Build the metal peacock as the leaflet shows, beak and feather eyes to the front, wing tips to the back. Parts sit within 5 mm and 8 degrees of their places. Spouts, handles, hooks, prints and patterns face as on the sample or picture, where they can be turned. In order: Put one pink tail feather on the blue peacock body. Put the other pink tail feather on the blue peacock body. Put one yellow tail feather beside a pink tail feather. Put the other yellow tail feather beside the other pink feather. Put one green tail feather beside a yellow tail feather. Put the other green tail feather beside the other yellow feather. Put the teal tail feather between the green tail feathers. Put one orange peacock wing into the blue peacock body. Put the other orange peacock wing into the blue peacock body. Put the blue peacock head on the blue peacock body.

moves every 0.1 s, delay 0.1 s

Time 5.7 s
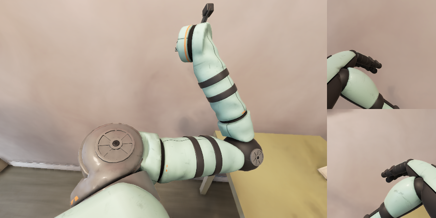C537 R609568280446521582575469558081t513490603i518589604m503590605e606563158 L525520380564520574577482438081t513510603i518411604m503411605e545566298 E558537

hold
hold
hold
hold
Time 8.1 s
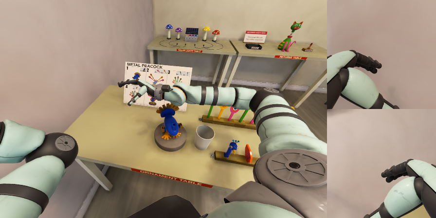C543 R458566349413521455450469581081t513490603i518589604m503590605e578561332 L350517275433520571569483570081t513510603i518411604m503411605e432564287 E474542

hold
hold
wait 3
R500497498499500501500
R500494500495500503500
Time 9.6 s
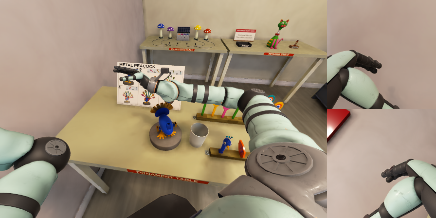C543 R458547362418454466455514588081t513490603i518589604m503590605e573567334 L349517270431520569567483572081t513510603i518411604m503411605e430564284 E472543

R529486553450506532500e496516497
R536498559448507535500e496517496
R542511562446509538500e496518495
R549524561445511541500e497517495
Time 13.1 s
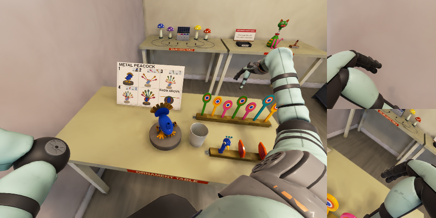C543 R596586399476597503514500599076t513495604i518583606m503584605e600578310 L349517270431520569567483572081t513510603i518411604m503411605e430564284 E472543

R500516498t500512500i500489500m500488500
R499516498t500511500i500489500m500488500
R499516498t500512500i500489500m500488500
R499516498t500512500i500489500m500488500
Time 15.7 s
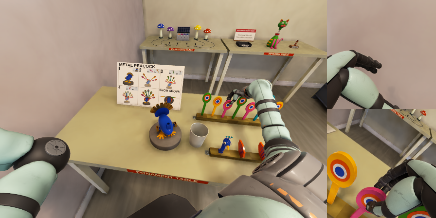C543 R596618399476597503514500599017t513524605i518553606m504554606e594594304 L349517270431520569567483572081t513510603i518411604m503411605e430564284 E472543

Rt500505500i500493500m500494500
Rt500505500i500493500m500494500
Rt500505500i500493500m500494500
Rt500502500m500494500
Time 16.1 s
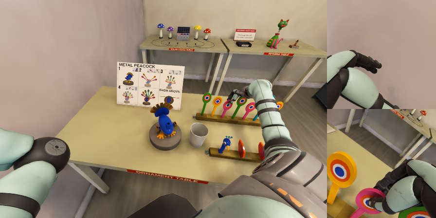C543 R596618399476597503514500599004t513530605i518546606m504547606e594593304 L349517270431520569567483572081t513510603i518411604m503411605e430564284 E472543

Rt500505498i500495498m500499499
Rt501511496i499494497m500499498
Rt501517494i499492497m500498498
R499494499
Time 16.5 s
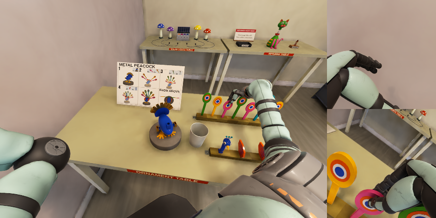C543 R596618399476597503514500599002t513529605i518543606m503545605e594593304 L349517270431520569567483572081t513510603i518411604m503411605e430564284 E472543

R499486498
R498478496t502515495
R495472493500500499500
R484472487500499496500
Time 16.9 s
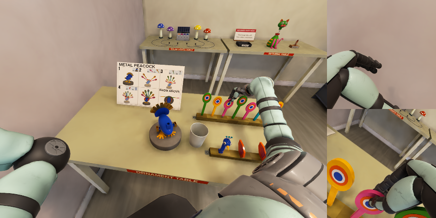C543 R596612398476597503514500599002t512530605i518543606m503545605e596591304 L349517270431520569567483572081t513510603i518411604m503411605e429564284 E472543

R468477479501497493500e504504491
R456482476501496491500e501507491
R450485478500496490500
R448486481500496490500
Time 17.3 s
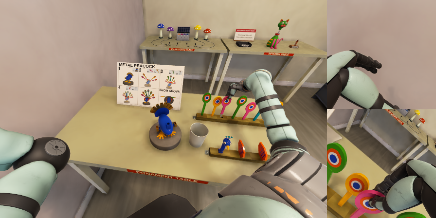C543 R584604392486599504511497599002t512530605i518543606m503545605e598592301 L349517270430520569567483572081t513510603i518411604m503411605e429564285 E472543

R447488483500496490500
R446489484500496490500e491496516
R446489484500496491500e486496521
R446489485500496491500e483494525
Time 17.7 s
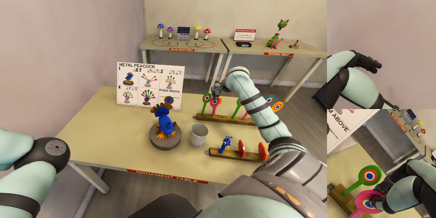C543 R562599385502600504505496600002t512530605i518543606m503545605e596591305 L349517270430520569567483572081t513510603i518411604m503411605e430564285 E472543

R445489485500496491500e478493528
R445490486501496491500e472493530
R445490486501496490500e465494531
R445490486500496490500e462492531
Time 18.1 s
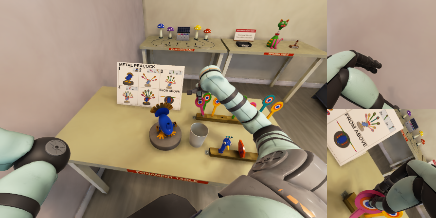C543 R539595379516598506499494600002t512530605i518543606m503545605e587588316 L349517270430520569567483572081t513510603i518411604m503411605e430564284 E472543

R445490487500496491500e465478533
R446490487501496491500e469462534
R447491487501496491500e465452534
R446492487500496491500e460450530
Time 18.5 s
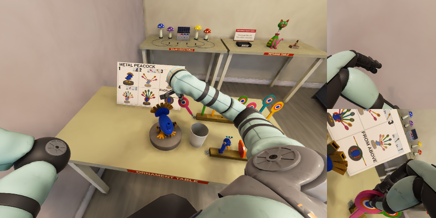C543 R513591373533594509491493599002t512530605i518543606m503545605e568573335 L349517270430520569567483572081t513510603i518411604m503411605e430564284 E472543

R446492487500496491500t503516494i499494497e451451524
R446492487500497491500e444453517
R445494487500497491500e441457510
R445495487500496491500e439463502
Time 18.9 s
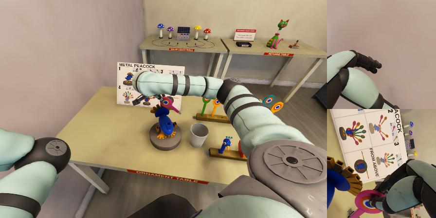C543 R492589369545589512486494599002t512530605i517543606m503545605e551557342 L349518270430520569567483572081t513510603i518411604m503411605e430565284 E472543

R445495488500496491500e436472494
R446494490500496490500e435477486
R446498491500495490500e434484479
R446503493501495490500e437504474
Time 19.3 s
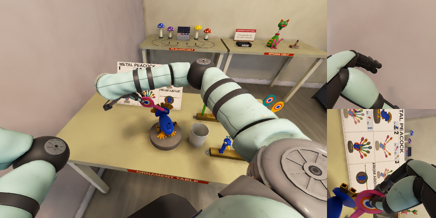C543 R466587365559579515479497598002t512530605i517543606m503545605e516540337 L349517270430520569567483572081t513510603i518411604m503411605e431564284 E472543

R445506496501495490500
R452512500501495491500
R465524505500496492500
R484524508500497494500
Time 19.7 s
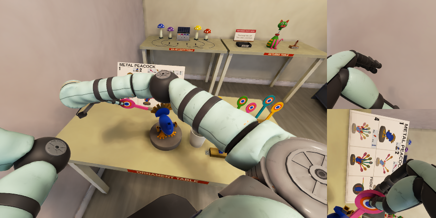C543 R444591365570569519474500596002t512530605i517543606m503545605e491550320 L349518270431520569567483572081t513510603i518411604m503411605e431564285 E472543

R503517507501497497500
R511510504
R510504502
hold
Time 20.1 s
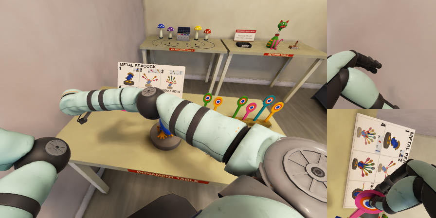C543 R443598367573565522471500596002t512530605i517543606m503545605e491554320 L349518270431520569567483572081t513510603i518411604m503411605e431564285 E472543

hold
hold
hold
hold
